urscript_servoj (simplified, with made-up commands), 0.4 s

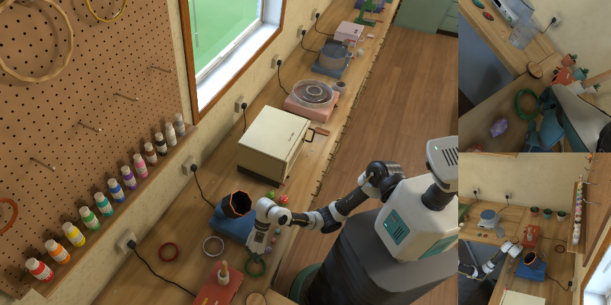R joints 21 3 108 33 -101 -47, 492 -165 43, 8 -4 -100, 52 85 0, 17, tips 17 25 107, 17 69 108, 6 43 75, -10 40 66, -21 39 60. Torso joints 369. Camera 755 329 1303, -18 -64 -75, -96 27 0
servoj([0.3727, 0.0599, 1.8878, 0.5694, -1.7562, -0.8173])
rq_move(211)
set_thumb([0.017, 0.025, 0.107])
set_index([0.017, 0.069, 0.108])
set_middle([0.006, 0.043, 0.075])
set_ring([-0.010, 0.040, 0.066])
set_little([-0.021, 0.039, 0.060])
set_torso([0.369])

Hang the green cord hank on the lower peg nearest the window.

servoj([0.3684, 0.0588, 1.8690, 0.5656, -1.7399, -0.8293])
rq_move(210)
